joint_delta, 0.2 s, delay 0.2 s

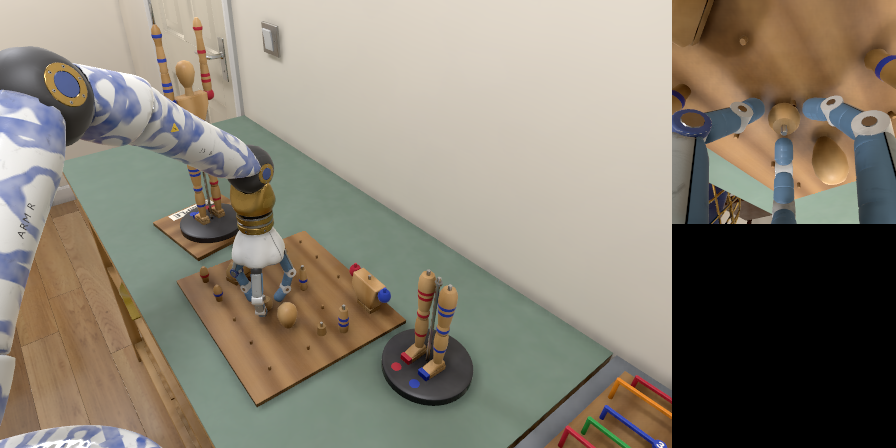R joints -58 55 -30 85 28 53 84, 468 309 30, -5 -8 -100, 42 -91 5, 39, tips 0 -28 146, 23 14 147, -24 14 146. Torso joints 590. Base. Camera 204 -283 624, 48 67 -56, 81 -59 -1

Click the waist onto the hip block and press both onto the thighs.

R500500500500500500500486t500507500i492496500m506497500 B500500500
